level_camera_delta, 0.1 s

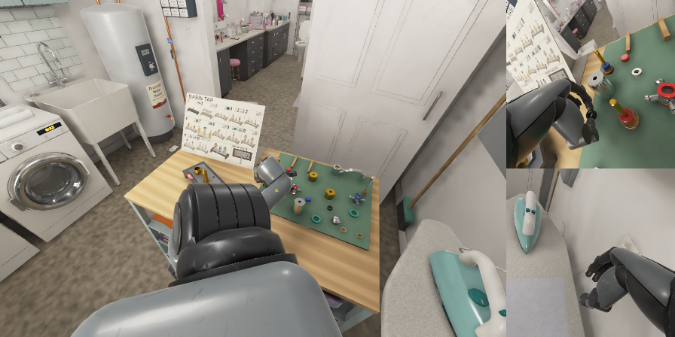R 519 442 -205, 0 100 0, 92 0 40, 34, tips 17 21 123, 26 72 125, 6 72 125, -15 72 121. L 48 637 585, -1 100 0, 20 0 -98, 7, tips 17 -29 107, 25 -61 109, 6 -44 67, -13 -41 59. Base. Head 77 43. Camera 1550, 0 68 74, 100 0 0

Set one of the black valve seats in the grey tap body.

R500500500500500500501t500500500i500500500m500500500r500500500 L500500500500500500493t501497499i500504499m500499499r500500500 B500500500
